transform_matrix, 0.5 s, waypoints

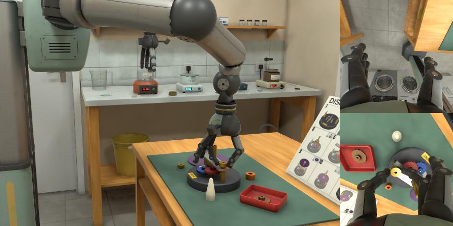R 493 -284 951, -1 0 -100, -70 72 0, 22, tips 0 -22 145, 23 77 145, 0 18 147, -23 79 144. L 441 429 1166, 0 0 -100, 0 -100 0, 126, tips 0 76 145, 23 -74 147, 0 -74 147, -23 -74 147. Base. Camera 59 -1200 1320, 27 94 -22, 96 -28 1
right matrix: -0.719 -0.695 -0.006 0.493 -0.695 0.719 0.001 -0.284 0.003 0.005 -1.000 0.951; gripper: 0.022; thumb: 0.000 -0.022 0.145; index: 0.023 0.077 0.145; middle: 0.000 0.018 0.147; ring: -0.023 0.079 0.144
left matrix: 1.000 0.000 -0.002 0.441 0.000 -1.000 -0.001 0.429 -0.002 0.001 -1.000 1.166; gripper: 0.126; thumb: 0.000 0.076 0.145; index: 0.023 -0.074 0.147; middle: 0.000 -0.074 0.147; ring: -0.023 -0.074 0.147
base: 0.000 0.000 0.000

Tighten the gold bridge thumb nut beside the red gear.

right matrix: 0.069 -0.998 -0.005 0.491 -0.998 -0.069 0.002 -0.285 -0.003 0.005 -1.000 0.951; gripper: 0.034; thumb: 0.000 -0.028 0.145; index: 0.023 0.094 0.136; middle: 0.000 0.023 0.146; ring: -0.023 0.093 0.136
left matrix: 1.000 0.000 -0.001 0.441 0.000 -1.000 -0.001 0.429 -0.001 0.001 -1.000 1.165
